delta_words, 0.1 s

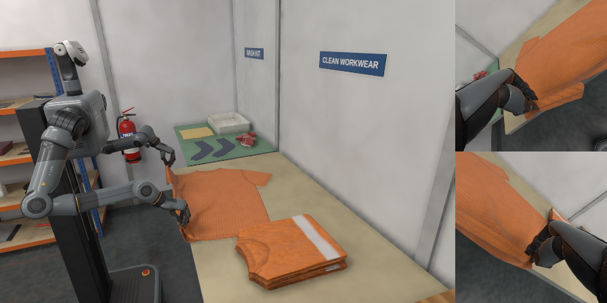R -237 705 978, 9 100 2, 96 -10 25, 0, tips 7 44 121, 23 43 122, 6 58 129, -13 48 121. L -376 651 1441, -4 100 -2, -97 -5 -25, 0, tips 15 -40 124, 24 -53 125, 6 -52 125, -13 -48 121. Base. Camera 791, -2 38 92, 100 6 0

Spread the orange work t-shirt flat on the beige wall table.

R right 0t516534480i499482489m500477488r500500500 L right 1 down 2 away 1t508459477i498525488m500513493r500500500 B500500500
